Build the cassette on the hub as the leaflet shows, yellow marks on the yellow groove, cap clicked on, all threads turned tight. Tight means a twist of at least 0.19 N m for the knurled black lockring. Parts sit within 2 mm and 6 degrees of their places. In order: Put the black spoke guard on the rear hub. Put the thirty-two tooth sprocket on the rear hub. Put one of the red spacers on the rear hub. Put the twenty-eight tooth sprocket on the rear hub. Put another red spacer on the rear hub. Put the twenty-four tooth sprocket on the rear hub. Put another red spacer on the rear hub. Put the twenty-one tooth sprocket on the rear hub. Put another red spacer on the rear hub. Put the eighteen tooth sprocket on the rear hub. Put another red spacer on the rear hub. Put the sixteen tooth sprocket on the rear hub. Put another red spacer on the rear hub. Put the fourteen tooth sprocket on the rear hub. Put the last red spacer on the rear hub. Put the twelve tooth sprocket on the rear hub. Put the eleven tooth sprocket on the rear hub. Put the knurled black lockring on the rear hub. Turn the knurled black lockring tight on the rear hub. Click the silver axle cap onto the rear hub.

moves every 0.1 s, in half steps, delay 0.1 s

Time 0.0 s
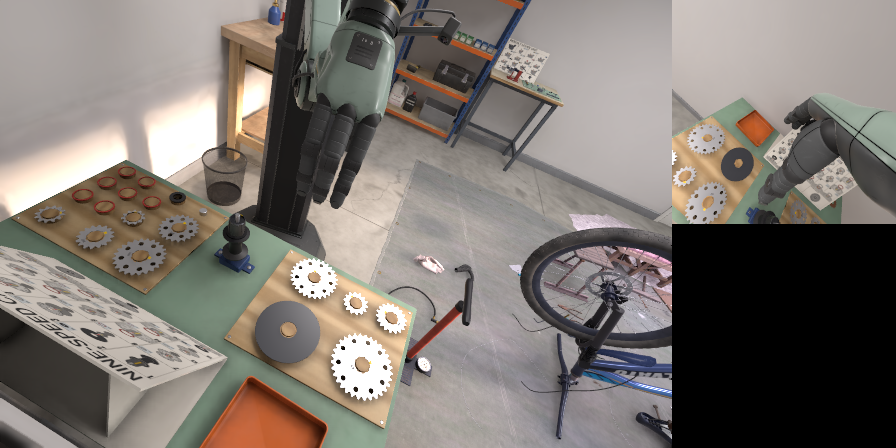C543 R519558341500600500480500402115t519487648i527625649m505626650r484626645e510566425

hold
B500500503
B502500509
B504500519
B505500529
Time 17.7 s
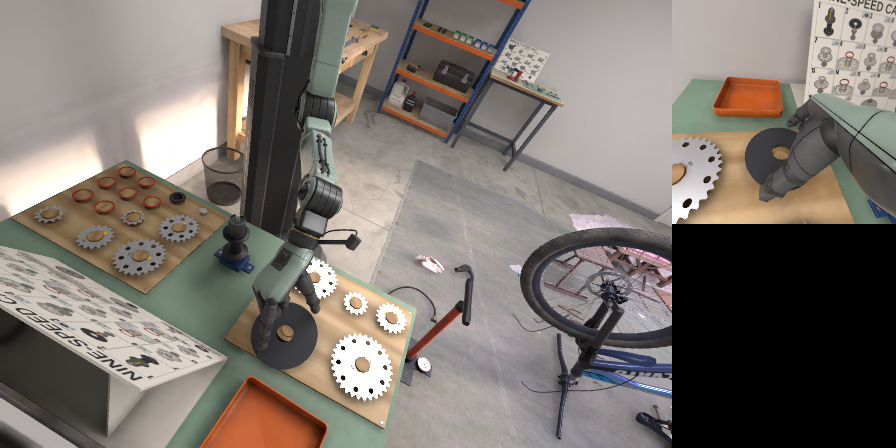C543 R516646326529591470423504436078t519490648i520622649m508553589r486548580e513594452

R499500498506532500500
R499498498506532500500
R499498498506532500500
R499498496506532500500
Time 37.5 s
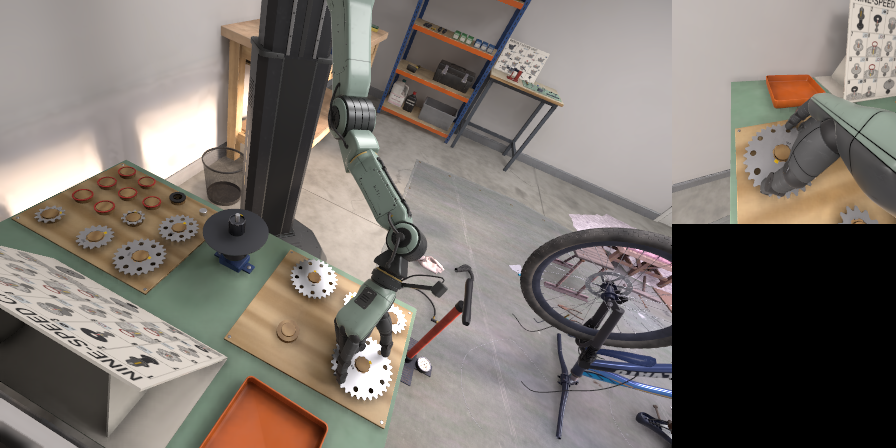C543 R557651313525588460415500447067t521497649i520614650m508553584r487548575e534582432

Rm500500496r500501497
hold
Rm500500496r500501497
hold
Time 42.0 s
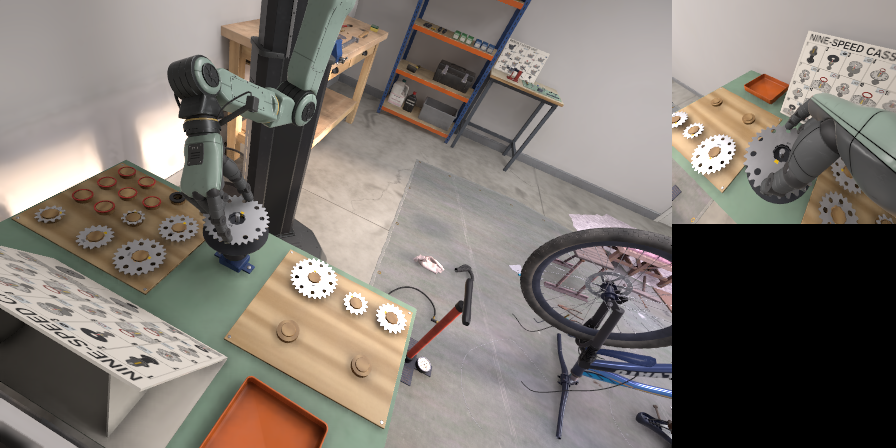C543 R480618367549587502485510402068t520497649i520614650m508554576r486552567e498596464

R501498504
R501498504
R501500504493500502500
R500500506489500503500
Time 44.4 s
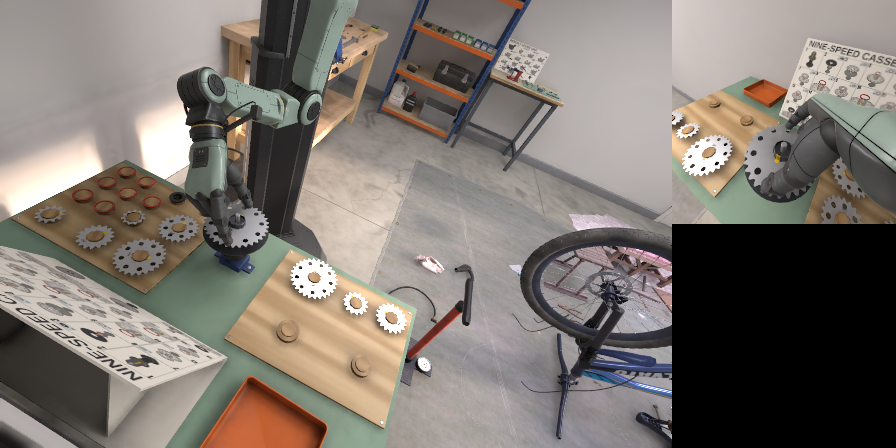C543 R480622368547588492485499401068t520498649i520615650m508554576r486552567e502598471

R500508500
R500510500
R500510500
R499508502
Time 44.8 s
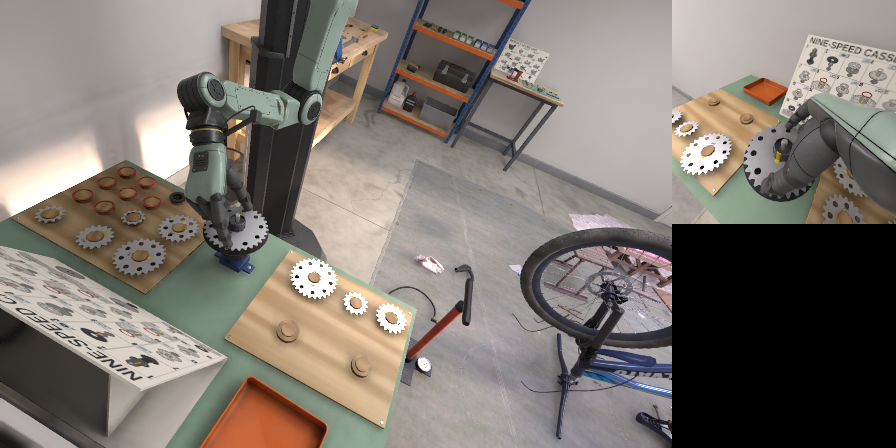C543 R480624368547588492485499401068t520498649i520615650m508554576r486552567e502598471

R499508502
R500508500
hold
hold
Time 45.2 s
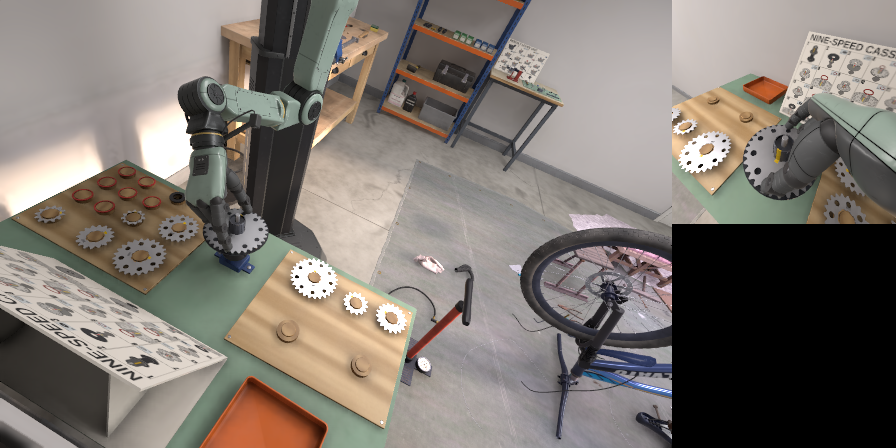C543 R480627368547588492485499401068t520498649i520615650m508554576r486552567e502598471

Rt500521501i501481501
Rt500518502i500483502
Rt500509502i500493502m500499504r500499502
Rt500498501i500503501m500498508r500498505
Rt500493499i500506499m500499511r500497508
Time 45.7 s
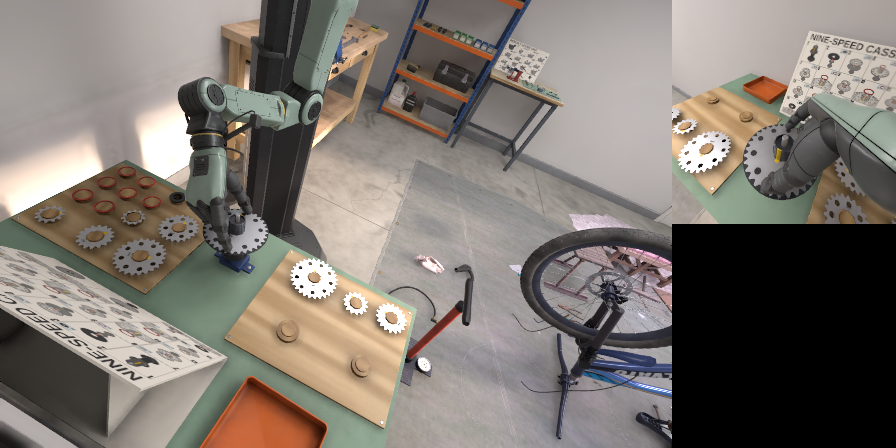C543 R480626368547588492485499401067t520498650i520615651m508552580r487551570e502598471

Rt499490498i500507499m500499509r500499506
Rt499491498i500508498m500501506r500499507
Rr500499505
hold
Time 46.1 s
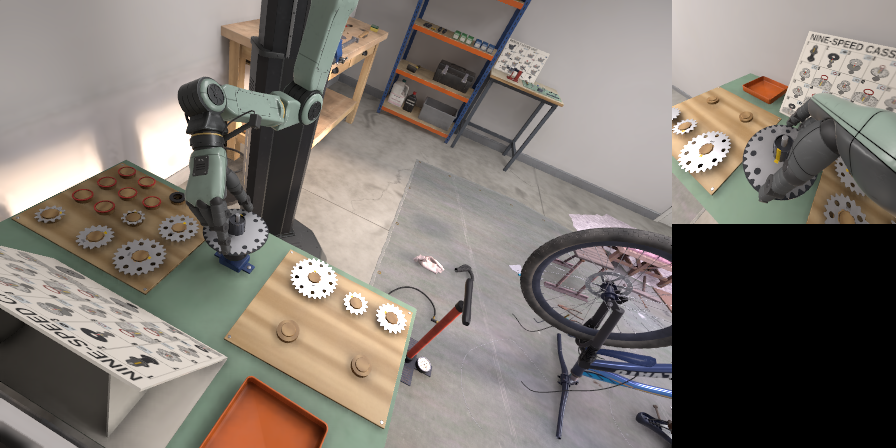C543 R480627368547588492485499401081t519488648i520624649m508552589r487549577e502598471

R499496502t500505501i500498500
R497478503t500509501i500495501
R490462507500502500500t500512501i500492501
R463470527501508502500t500511500i500491501
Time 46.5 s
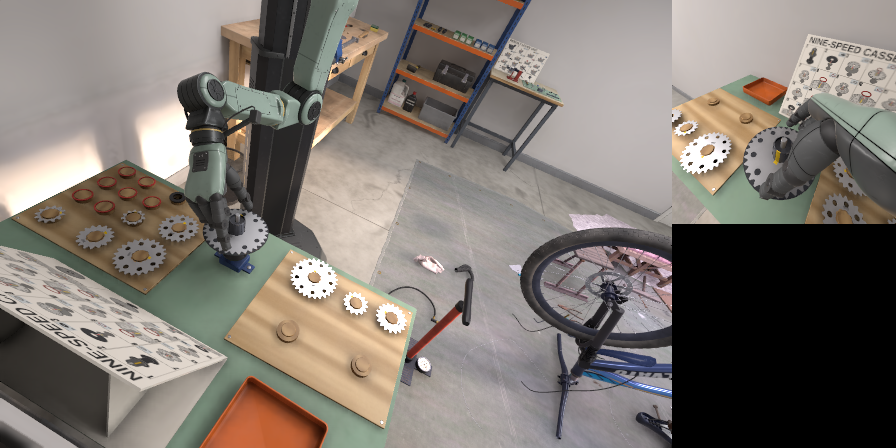C543 R479622369547588492484499401071t520496649i520619649m508553590r487548580e502598471

R437488549504512507500t500511500i500490501
R426504558504514507500t500511500i500490500
R423516560504516507500t500510497i500489500
R424528558504516509500t500510490i499489495
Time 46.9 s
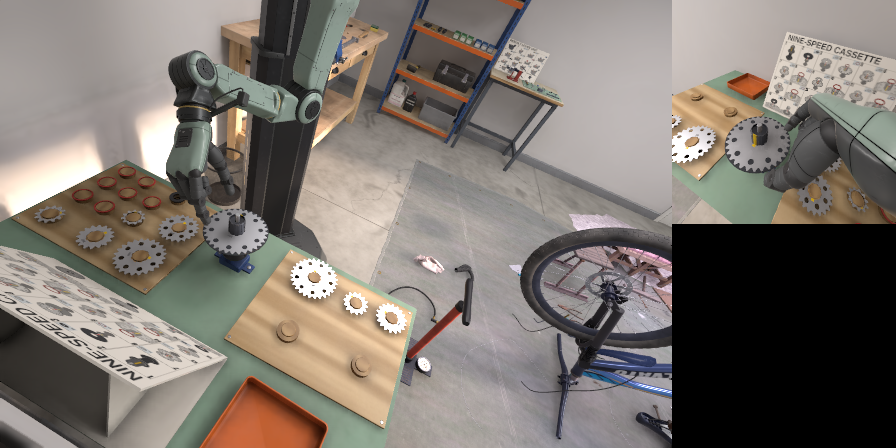C543 R464622381541591489474500404051t520510648i520606650m508553590r487548580e502598475

R426534556506516510500t502511484i500490490
R426536556506516510500t502508484i501490485
R426536556504516509500i502491485
R426538556504516509500t501505495i502497492
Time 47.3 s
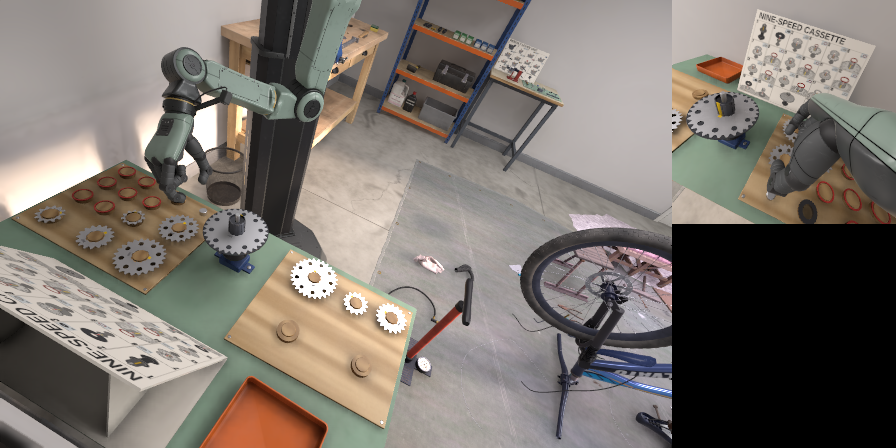C543 R449629392534593487463500407032t522521632i520593637m508553590r487548580e503599478

R426538556506516510500i501497496
R428538557506516510500t500502499i500500501
R429538555506516510500t500507498i501492499m500500497r500500498
R427538554506516510500t500499500i500498499m500499500r500500501
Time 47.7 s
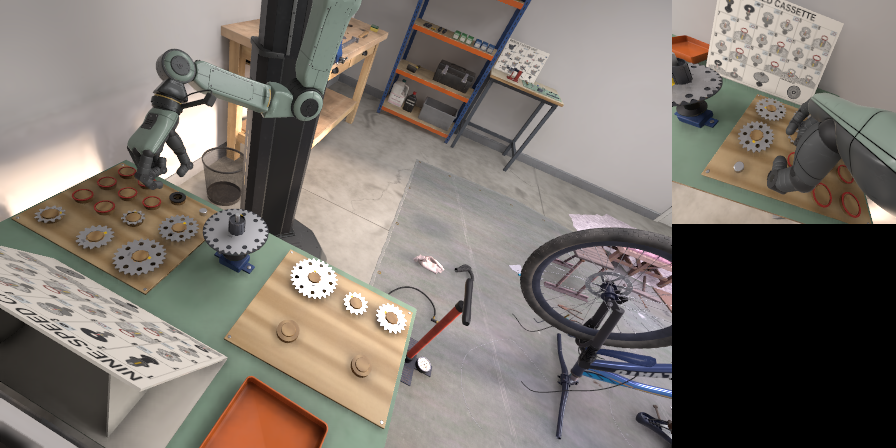C543 R433637404527595485452500412027t522525629i522589632m508553590r487548580e503599479

R426538556506516510500t500501499i500497497m500499500r500500499
R429538555506516510500t500497500i500502499m500500502r500500501
R435538548504516509500t500499500
R453540535502510509500
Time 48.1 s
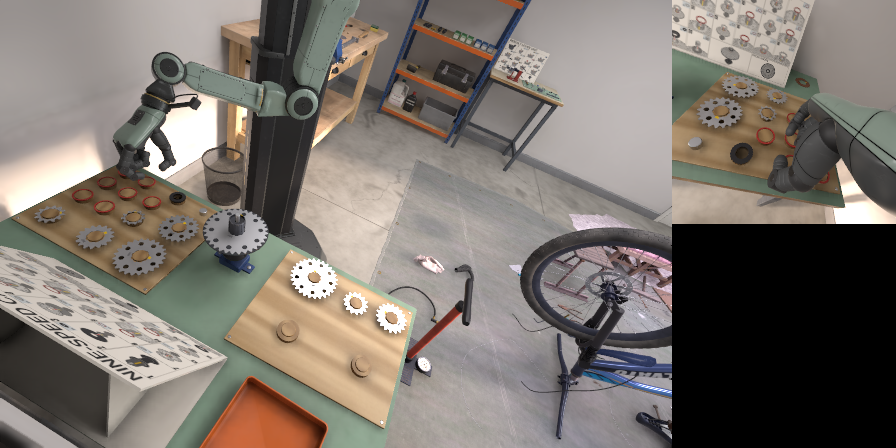C543 R415646417519597485441499419025t522526628i522586630m508552590r487548579e499598480

R476538520503506505500
R492522508
R498506501
R500500500501500502500
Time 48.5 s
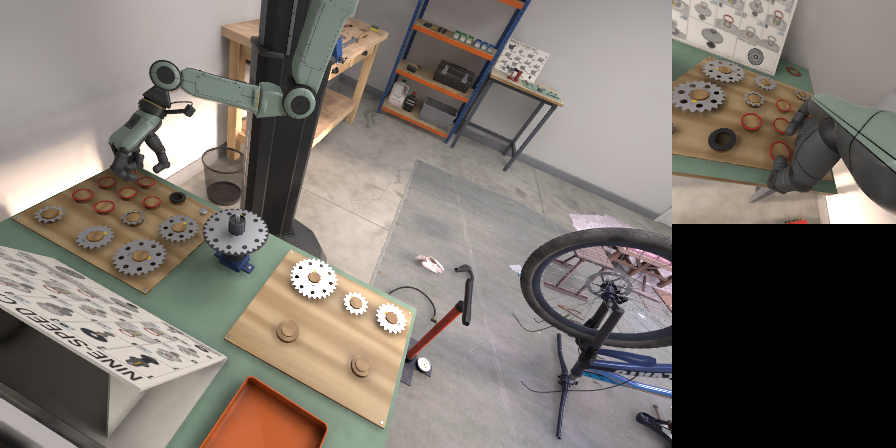C543 R411651419517598486439499421025t522526628i522587630m508552590r487548580e498598480

hold
R500502500
R500514500
R500524500499500502500
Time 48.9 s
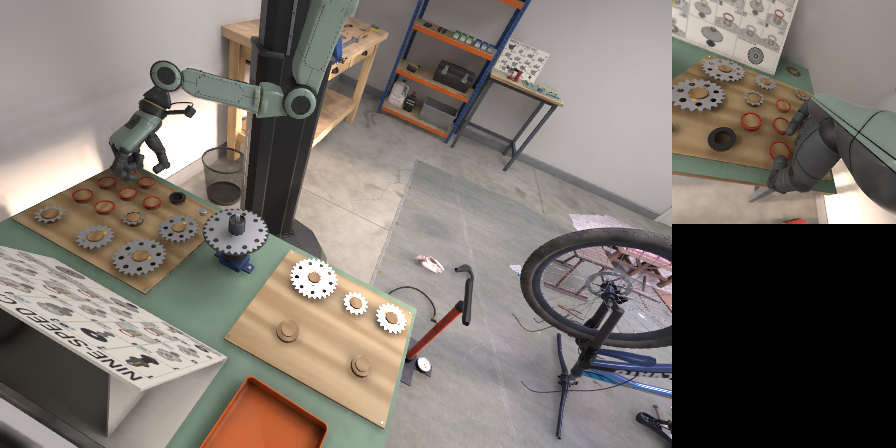C543 R411652419516598486439499421025t522526628i522587630m508552590r487548580e499598480

R500524500
R502520501
hold
hold
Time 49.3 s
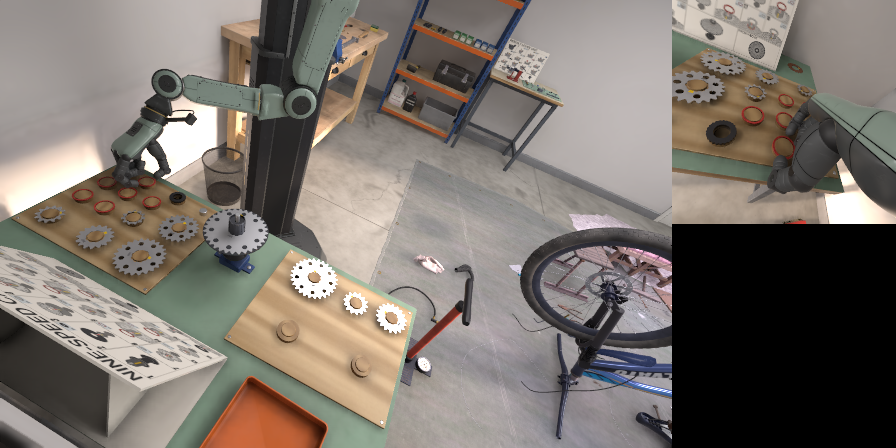C543 R411657419515598486439498421025t522526628i522587630m508552590r487548580e499598480

R500500500
hold
Rt500501500i500499500
Rt500505500i500495500
hold
Rt500504500i500496500
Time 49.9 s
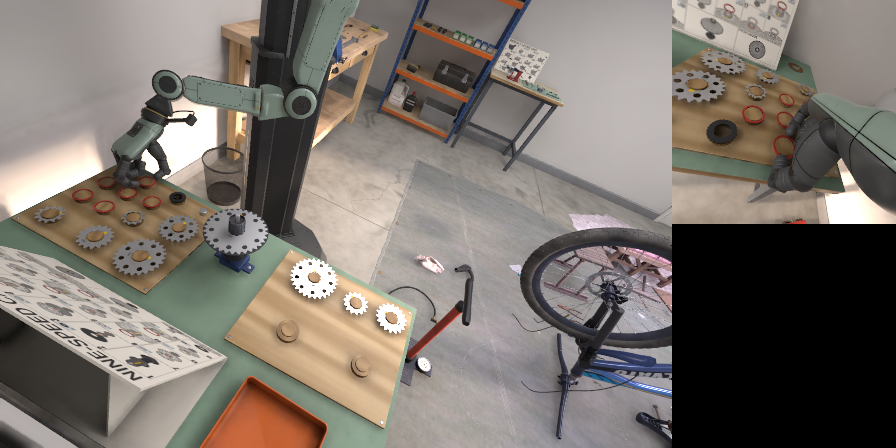C543 R411657419515598486439498421021t522528628i523584630m508552590r487548580e499598480

Rt500498500i500500501
Rt500500499i500498499m500500498r500500498
Rm500499496r500500496
Rt500502500
Ri500498500m500500496r500500496
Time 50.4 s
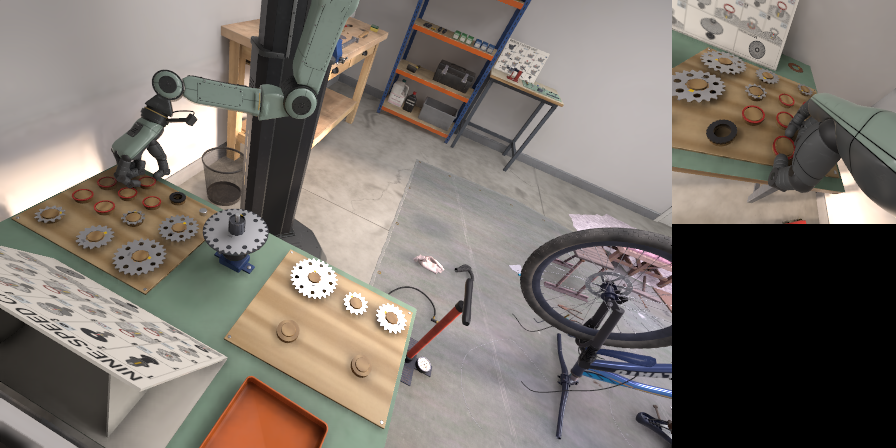C543 R411657419515598486439498421020t522528628i523582630m508552587r487548577e499598480

Rm500500496
Rr500501497
Rm500501497
hold
R500500500
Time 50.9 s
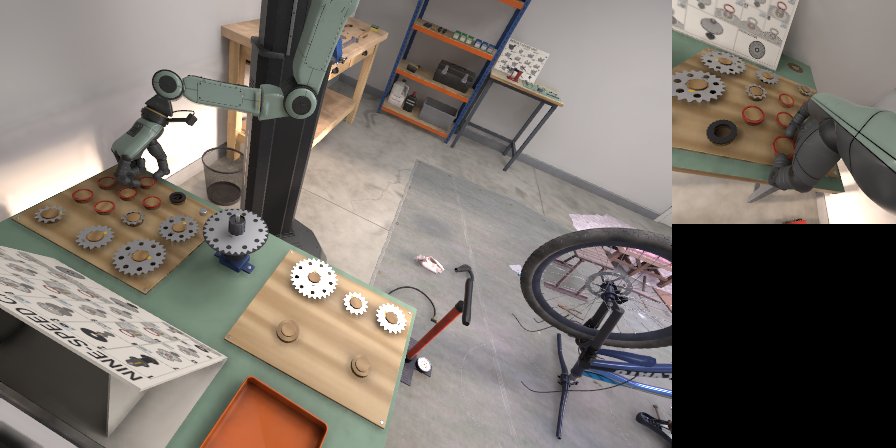C543 R411656419515598486439498421020t522529629i523582630m508553582r487549573e499598480

R500490500
R500480500
R500474500
R500474500
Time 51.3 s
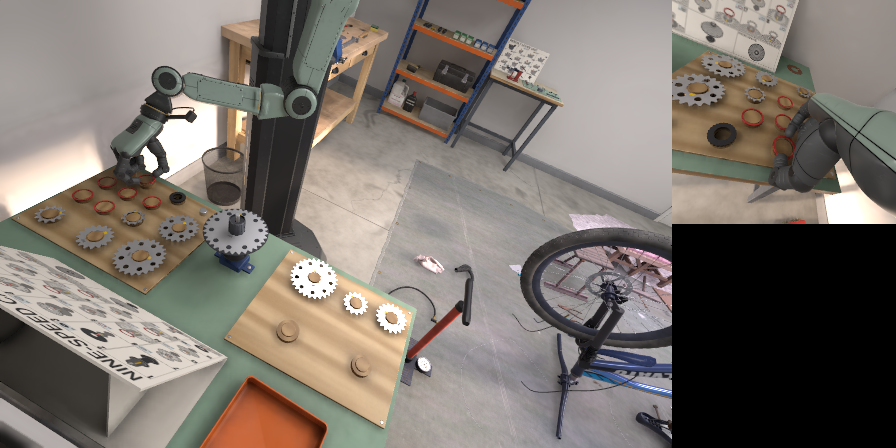C543 R411654420515598486439498421020t522529629i523582630m508553581r487549573e499598480

R500482500t500502499i500497499
Rm500500501
hold
hold
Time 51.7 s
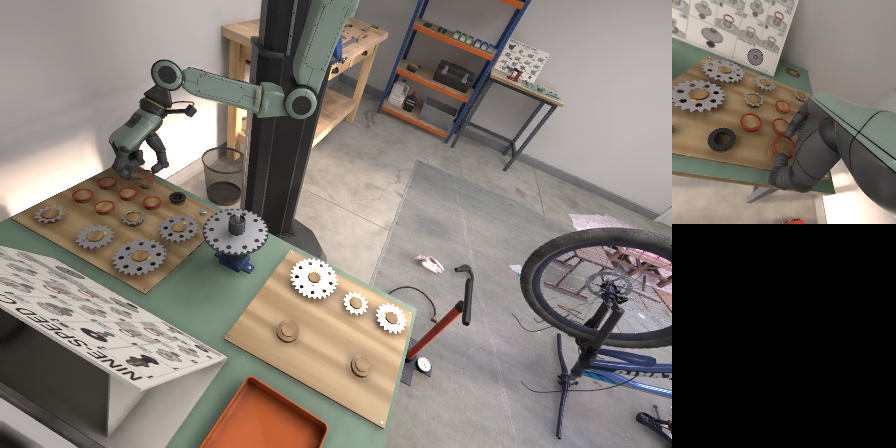C543 R411651420515598486439498421019t522529629i523582630m508553582r487549573e499598480

R511484491
R526468480502500501500
R547462465
R563462453502500499500
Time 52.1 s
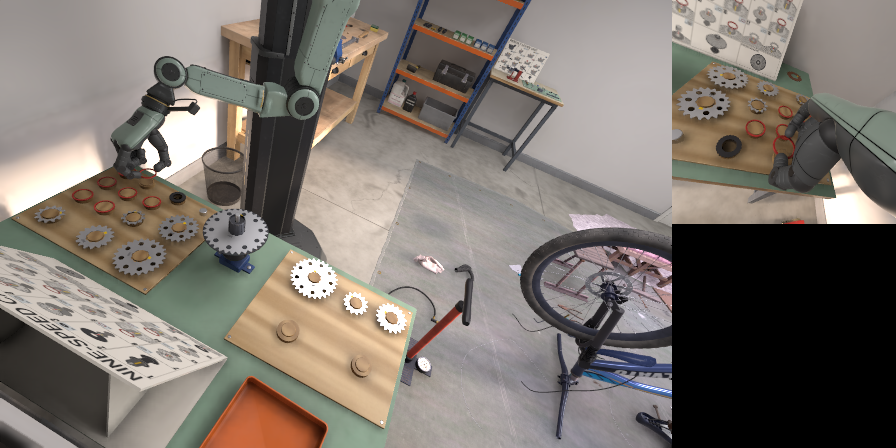C543 R417645415515598487439499421019t522529629i523582630m508553582r487549573e503599480

R571462447
R571462445502500499500
R571464445503500497500
R571464445503500497500t500502499
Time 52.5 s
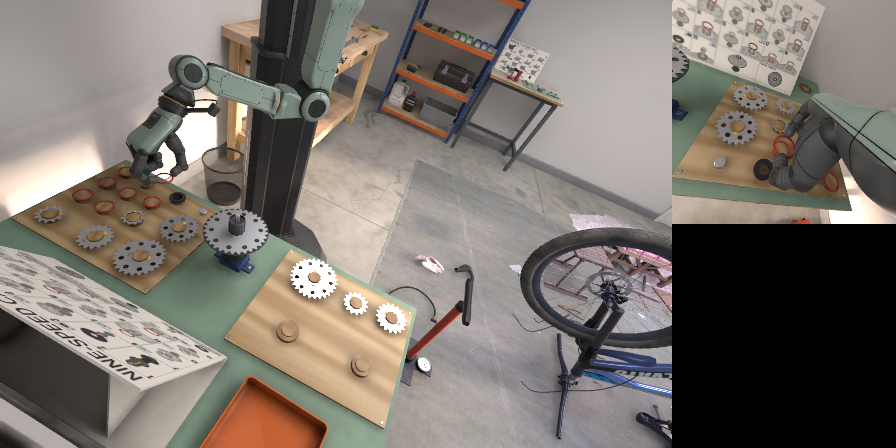C543 R431638405515598489438501421019t522529629i523582630m508553582r487549573e508599482

R573464446502498499500m500500499
R574462444502498499500
R574462444
R571464445502500499500
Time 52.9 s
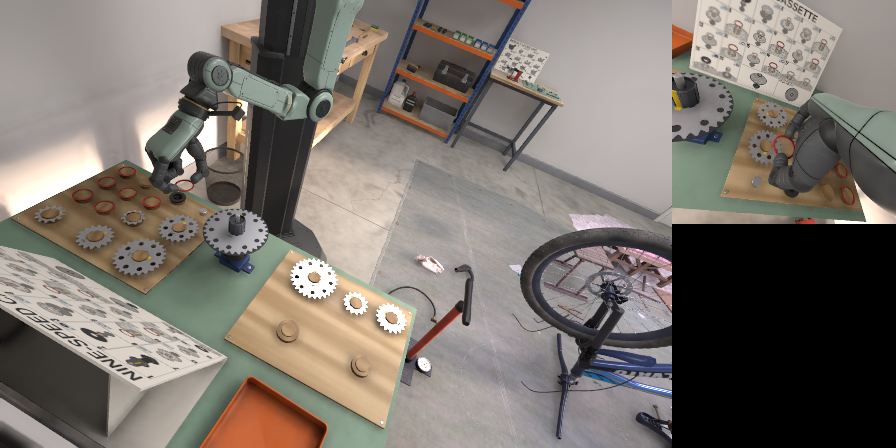C543 R447629393516598492439503421019t522529629i523582630m508553581r487549573e510599483

R571464445503500497500
R571462445
R571464445502498499500
R571462445502498499500
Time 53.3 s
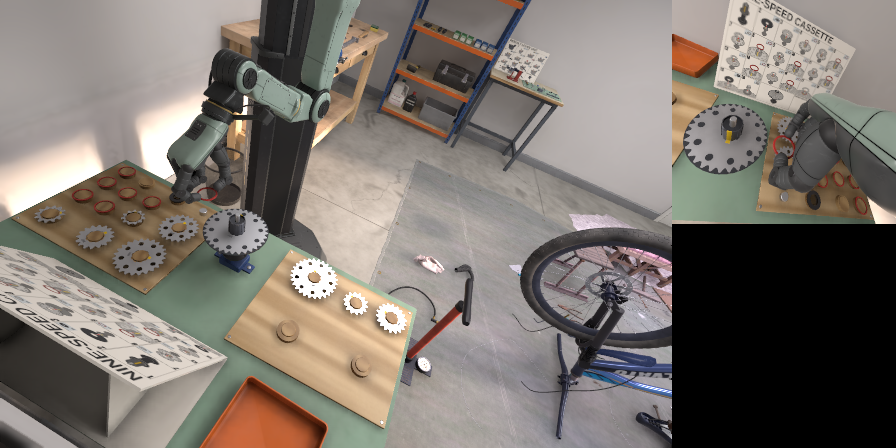C543 R465620379516599494439506421019t522529629i523582630m508553581r487549573e508599478

R571464447503500497500
R566472450503500497500
R546498463
R524524480
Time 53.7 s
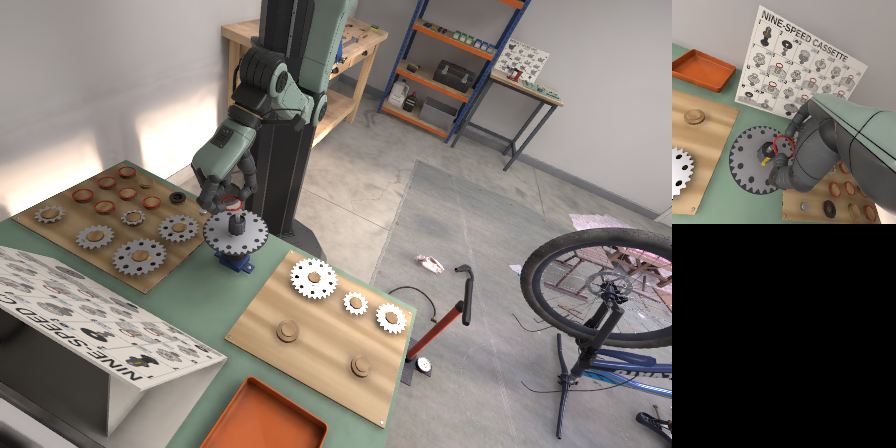C543 R479615369517599497439508421019t522529629i523582630m508553581r487549573e507598470

R510532493
R502528501
R499516502
hold
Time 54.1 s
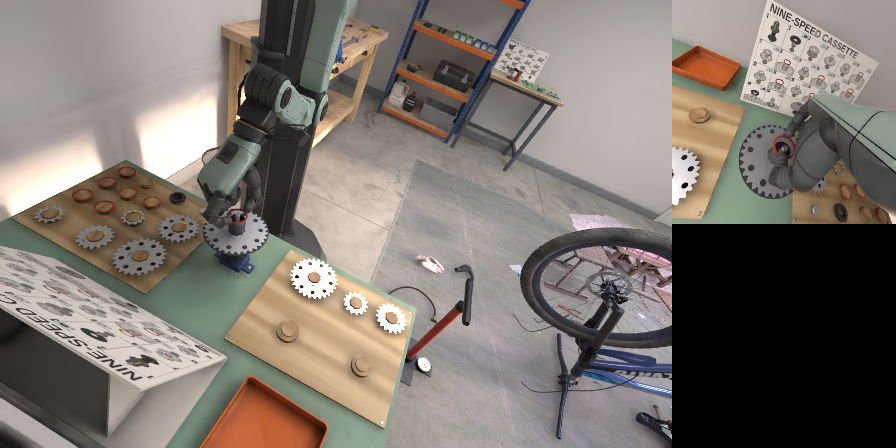C543 R480621368517598497439508421019t522529629i523582630m508553581r487549573e507598471

R500502500
hold
hold
R499502502502500501500
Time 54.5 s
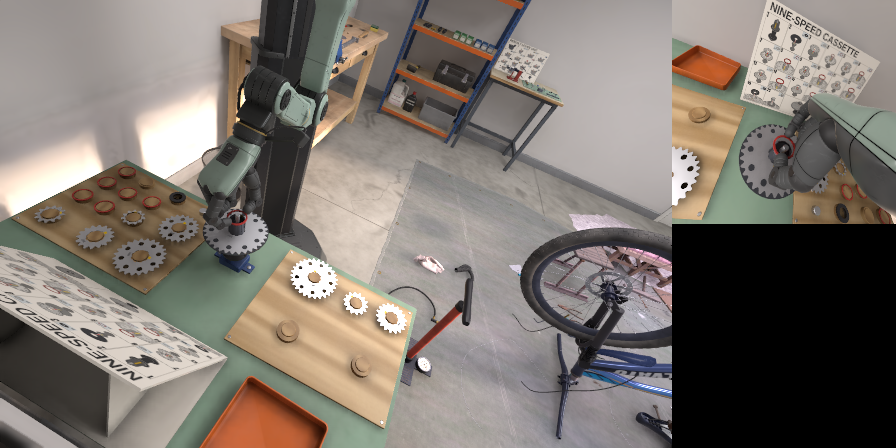C543 R480621368517598496439508421019t522529629i523582630m508553581r487549573e508598472

R499506504503500503500
R499506502
R500506500
R502504501
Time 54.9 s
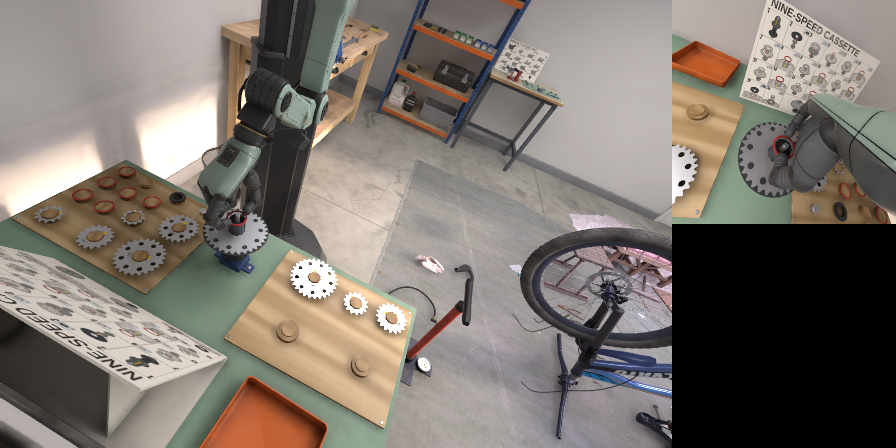C543 R480622368516599498439508421019t522529629i523582630m508553581r487549573e508598472

R501502502
R503500503
R503498503
R501500502495500503500
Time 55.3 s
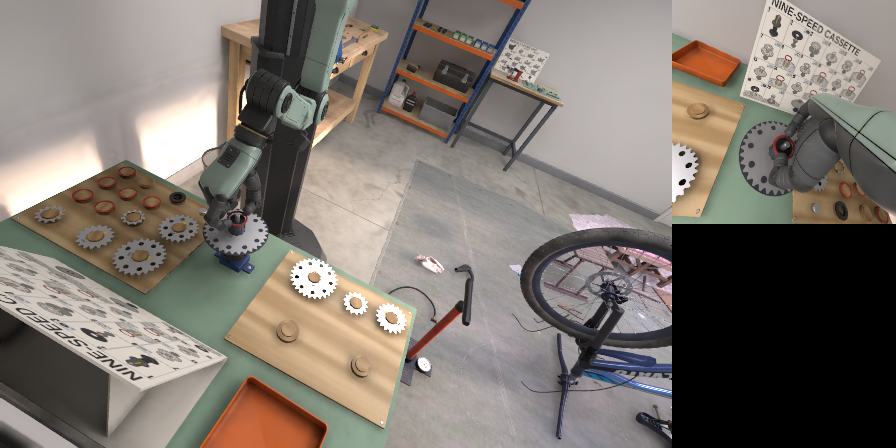C543 R480623369516599498439508421019t522530629i523583631m508553581r487549573e508598473

R501502502492500506500
R503502503490500507500
R501504502490500507500
R500504500495500505500
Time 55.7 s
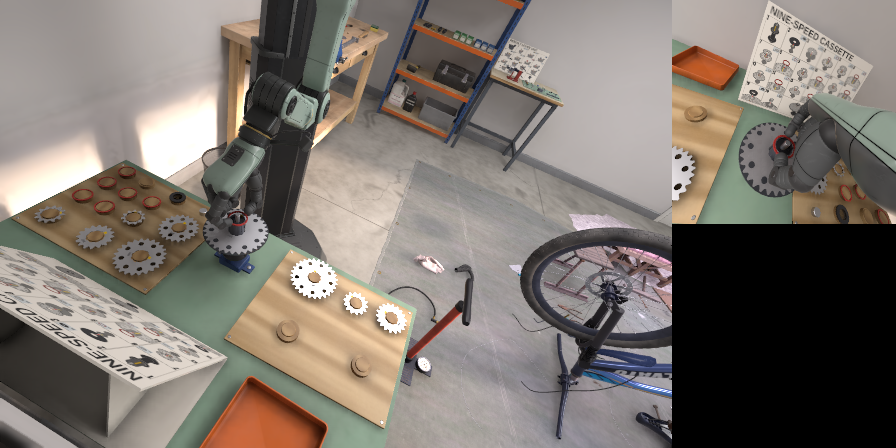C543 R481623369512599492439501421019t522530629i523583631m508553581r487549573e509599477

R500504500
hold
hold
hold
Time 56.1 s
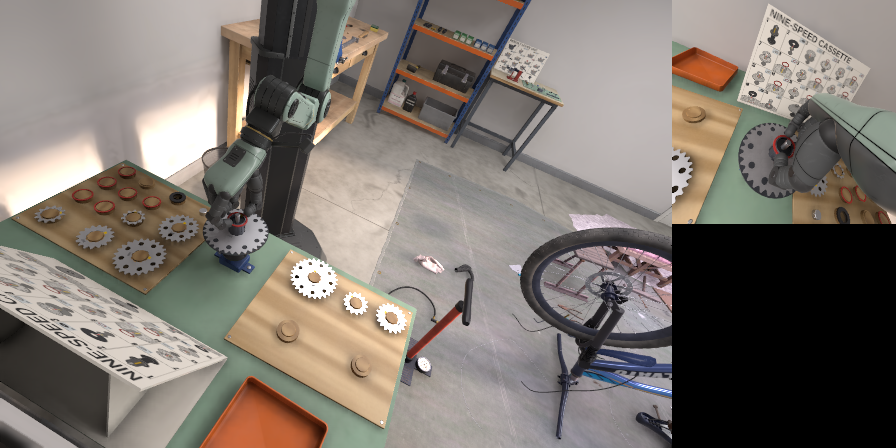C543 R480624369510599490439499421019t522530629i523583631m508553581r487549573e510599479

hold
R500502500
R500506500
R500508500496500499500
R499506502493500494500
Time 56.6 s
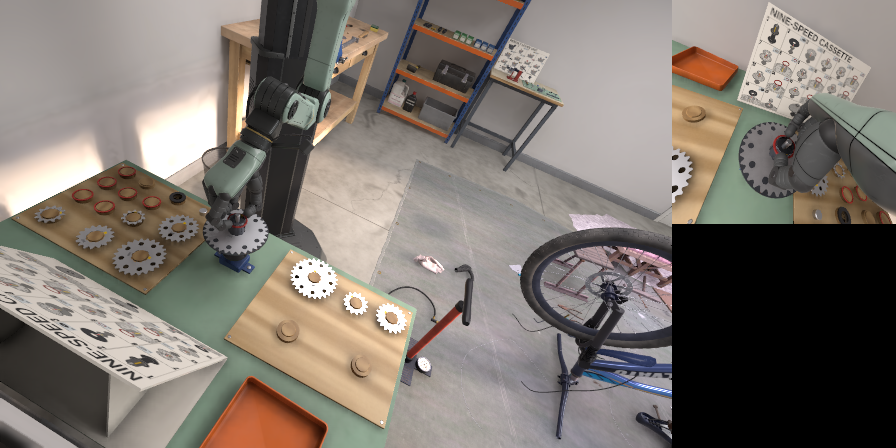C543 R480625369511599490439498421019t522530629i523583631m508553581r487549573e510599479

R498506501491498487500
R498508501486498482500
R497510503482500476500
R497508503478500473500
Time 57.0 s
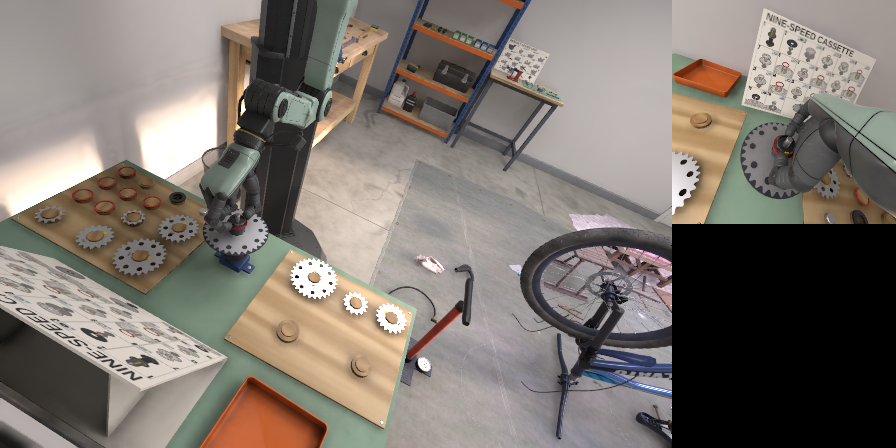C543 R481626369522596482439499421019t522530629i523583631m508553581r487549573e511599482

R497506503480500476500
R497506503483500481500
R499508502487500486500
R499510502494500492500
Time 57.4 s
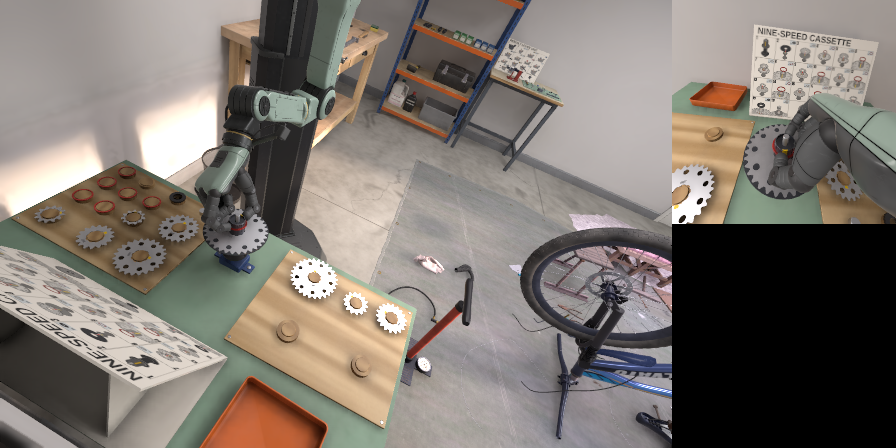C543 R481627369537587469439498421019t523530629i523583631m508553581r487549573e513599487

R500510500
R500512500
R502510501
R500510500
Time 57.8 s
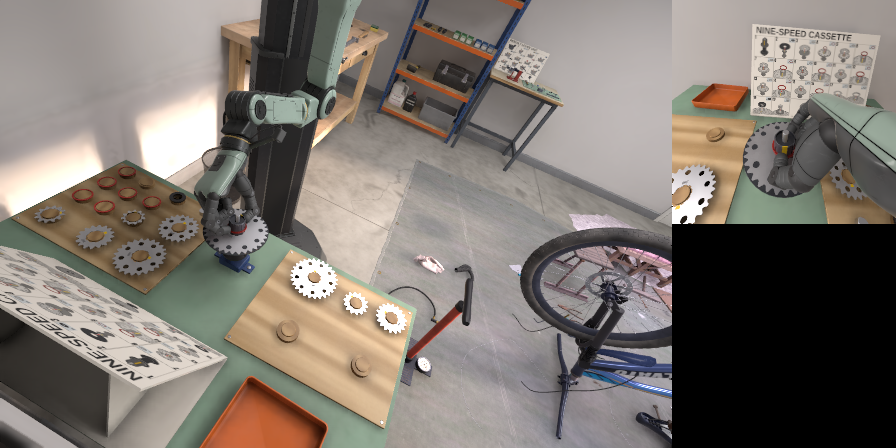C543 R481630369539586468439498421019t522530629i523583631m508553581r487549573e513599488

R500508500
hold
hold
Ri501497499m500500501
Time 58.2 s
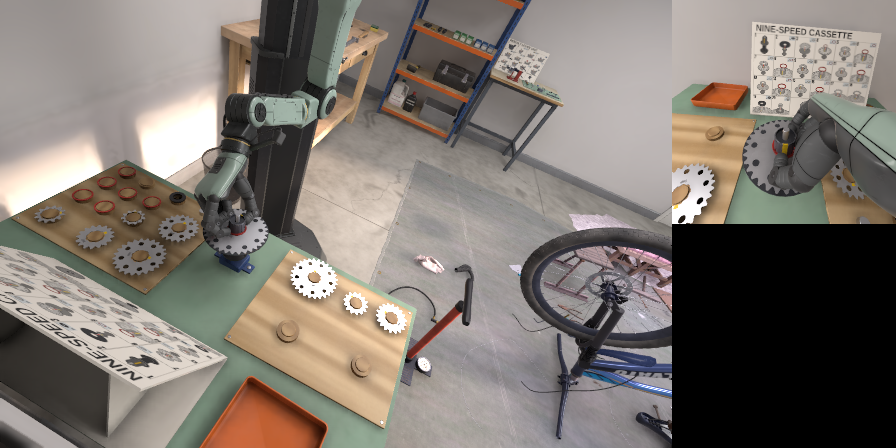C543 R481631369539586468439498421019t522530629i523583631m508553581r487549573e513599488

Rt500501500i500499500m500500501
Rt500499500i500501500m500500499
Rm500500499
Rt500498500i500501500
Ri500502500
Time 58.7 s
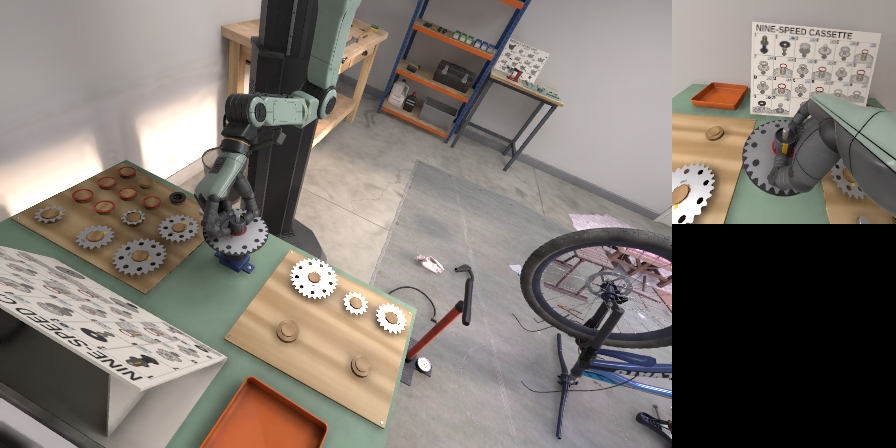C543 R481631369539586468439498421021t522529629i523584631m508553581r487549573e513599488

Rt500496500i500504500
Rt499495501i499505500m500500503r500500502
Rt499495500m500499505r500499504
Rm500499506r500499505
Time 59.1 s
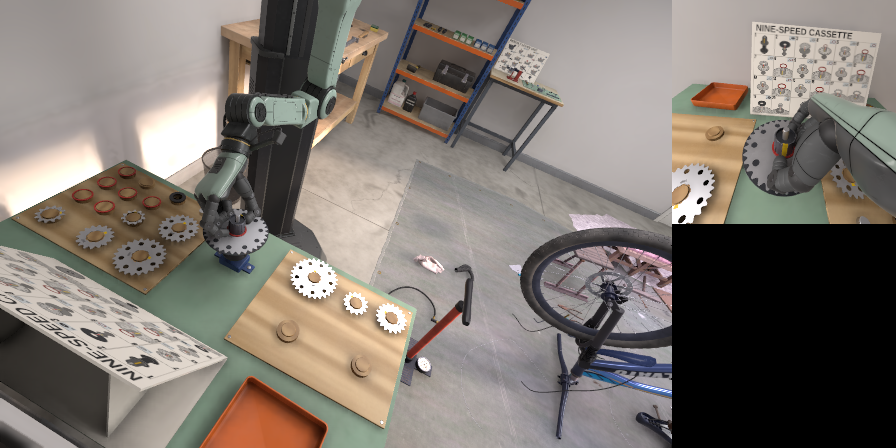C543 R481631369539586468439498421027t522525629i522588631m508553583r487549574e513599488

R500498500m500500505r500499505
R500486500
R500472500t500501500m500500502
R500466500
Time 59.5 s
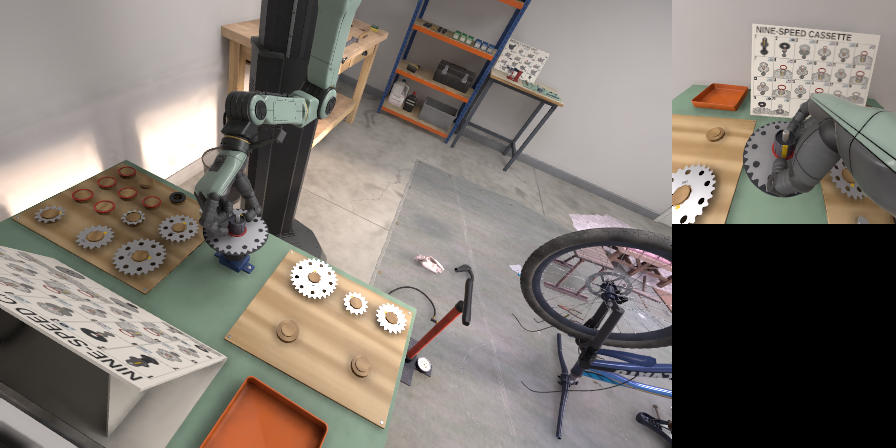C543 R481629369539586468439498421030t521522629i522589631m508553588r487548579e513599488

R500468500m500500501
R500482500
hold
R500500500
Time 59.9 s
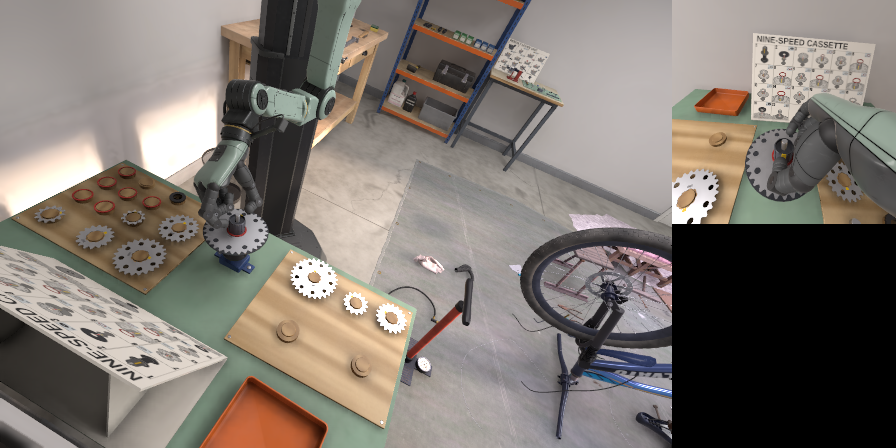C543 R481623369539586468439498421028t522523629i522589631m508552590r487548579e513599487

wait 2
Rt501498504i499503506
Rt501489515i498515516
Rt502476519i498527517
Rt498470514i499530510
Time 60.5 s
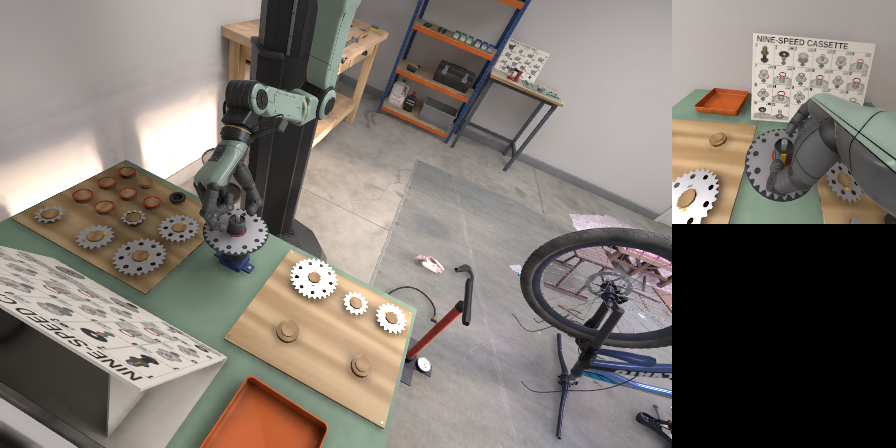C543 R481623369539586468439498421048t523512643i519606647m508552590r487548579e513599487

Rt499475505
Rt497486500
hold
Ri500501500
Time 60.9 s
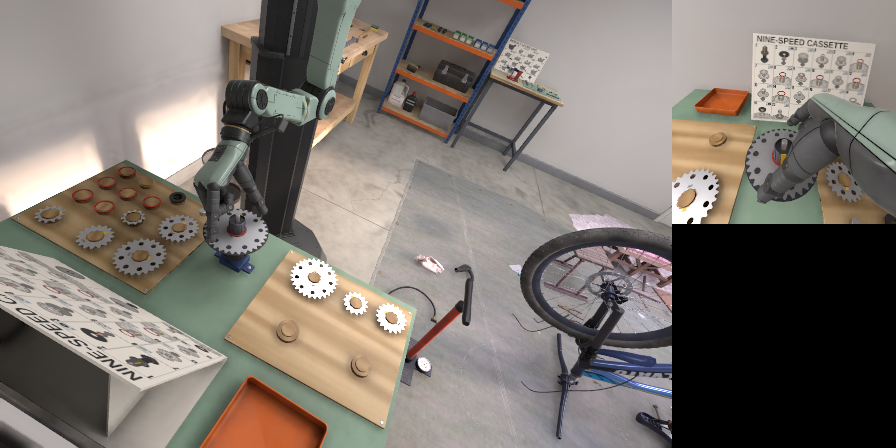C543 R481623369539586468439498421082t521488648i519624649m508552590r487548579e513599487

R502496499t499502501i500498501
R506476500t499506501i500495501
R517460499500498500500t500509501i500491501
R550470493501492502500t500510501i500496500
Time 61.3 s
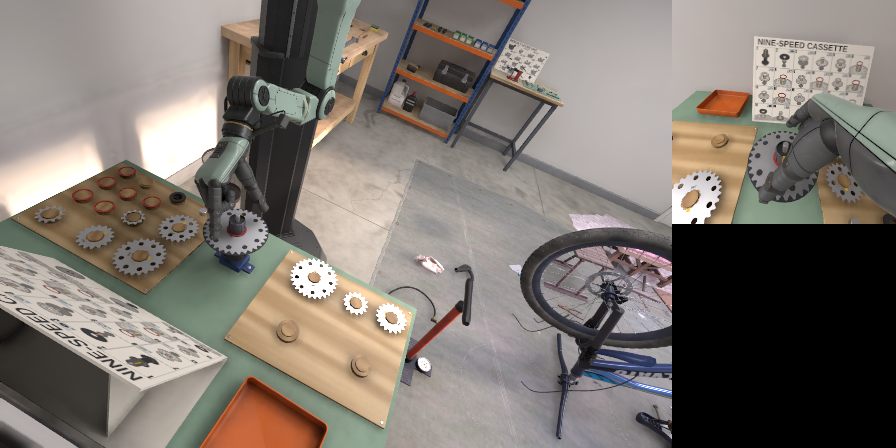C543 R482620368539586468439498421076t519490648i520618651m508552590r487548579e513599486

R585486486505486505500t500509500
R600498484504484507500i500505498
R602504485505482505500t500497499i500505498
R599520486505482505500t500496498i500505498
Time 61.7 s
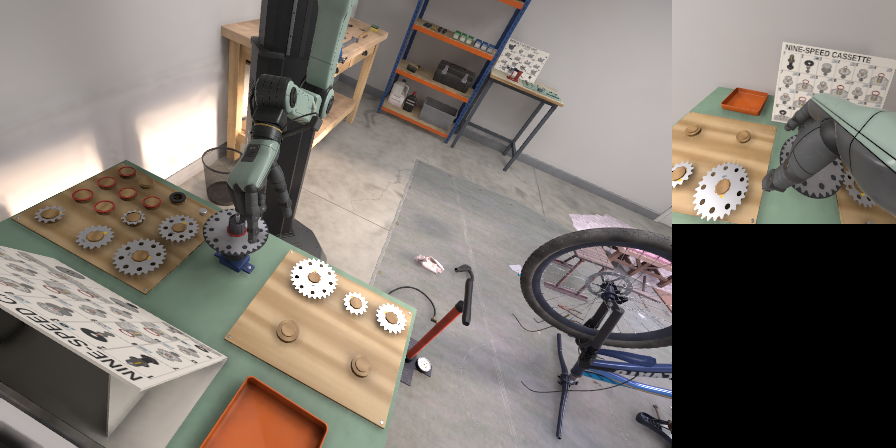C543 R503618366538589475449498414063t519501649i520612652m508552590r487548579e512599486

R593536486505482505500t500500499i500505498
R582558488505482505500t500504500
R570574488505482505500t500518501i500491501m500500497r500501498
R561580490505482505500t500501500i500507498m500500501r500500501
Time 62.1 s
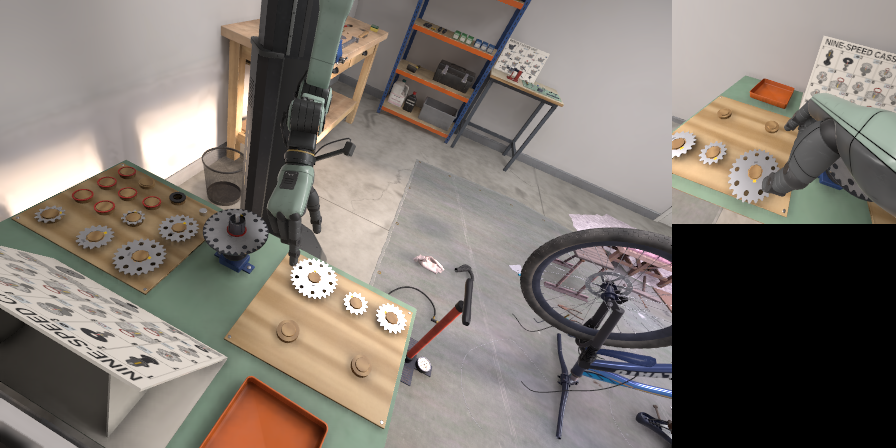C543 R521630363536592484461499408058t519503649i520609653m508553589r487548579e511599486

R550578491503486505500t500497499i500508497m500500501r500500501
R533568495501490502500t500491499
R518552497
R506528500500498500500
